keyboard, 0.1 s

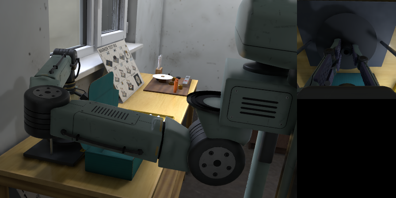R -255 452 964, 0 100 0, 24 0 97, 23. Base. Camera 521, 2 32 95, 100 -7 0

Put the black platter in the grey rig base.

> f2 x11
